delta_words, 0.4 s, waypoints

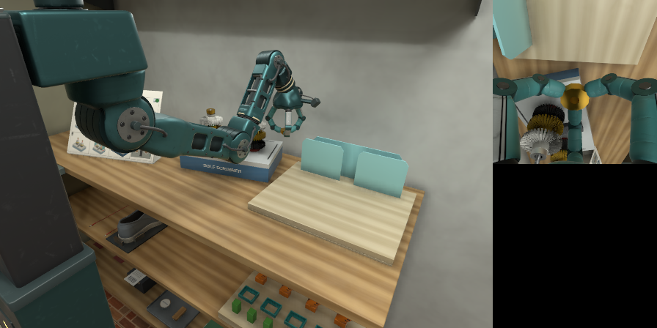R 128 366 936, -1 100 0, -88 -1 -48, 27, tips 0 -22 135, 19 11 135, -19 11 135. Base. Camera 1366, 0 45 89, 100 0 0

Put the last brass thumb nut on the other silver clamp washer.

R left 76 up 42 away 116 ccw 17 close 15t500508496i486492491m513492492 B500500500
